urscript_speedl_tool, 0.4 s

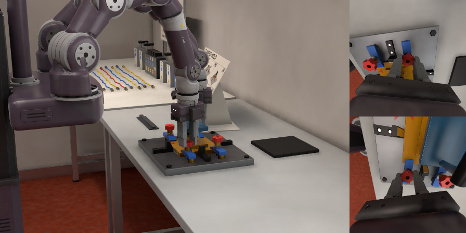R 34 512 1636, 0 100 0, 81 0 58, 31. L 71 510 1844, -1 100 0, 100 1 0, 31. Base. Camera 592, 0 26 97, 100 1 0

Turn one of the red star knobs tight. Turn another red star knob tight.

speedl(in_tool([0.002, 0.000, 0.000, 0.00, 0.01, 0.21]), a=5) # right
rq_move(254) # right
speedl(in_tool([0.000, 0.001, 0.000, 0.00, 0.01, 0.74]), a=5) # left
rq_move(255) # left
set_base([0.000, 0.000, 0.000])
